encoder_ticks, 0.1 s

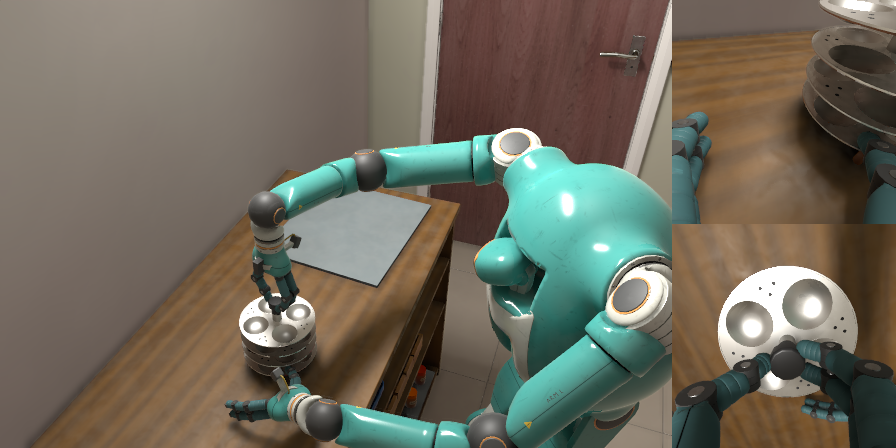R joints 81 40 -52 68 -106 100 90, 577 -174 174, 2 -1 -100, -65 76 -2, 21, tips 0 -18 145, 12 19 145, -12 21 146. L joints 52 15 -32 56 -97 36 -145, 631 -53 37, 45 -78 -44, -86 -50 1, 126, tips 0 75 145, 12 -74 147, -12 -74 147. Torso joints 480. Base. Camera 627 840 1091, -15 -80 -58, -98 20 -3
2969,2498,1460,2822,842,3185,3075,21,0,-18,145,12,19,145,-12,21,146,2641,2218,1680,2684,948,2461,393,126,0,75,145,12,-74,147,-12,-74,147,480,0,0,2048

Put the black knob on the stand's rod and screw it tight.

2959,2489,1480,2822,827,3194,3381,6,0,11,129,12,-3,136,-12,-3,137,2641,2218,1677,2685,941,2456,392,126,0,73,146,12,-74,147,-12,-74,147,479,0,0,2048
